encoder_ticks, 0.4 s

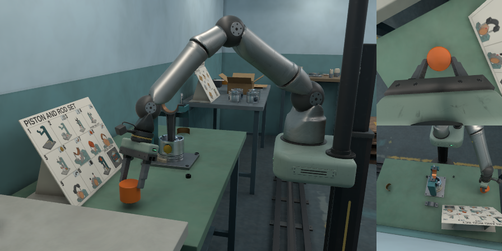R joints -30 49 11 87 5 28 -38, 539 425 858, 13 31 -94, 94 -34 2, 61. Torso joints 522. Camera 128 1315 1269, 25 -94 -24, -96 -26 1
1705,2604,2168,3034,2101,2370,1611,61,522

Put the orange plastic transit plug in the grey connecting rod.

1617,2533,2033,2986,1964,2660,1658,51,522
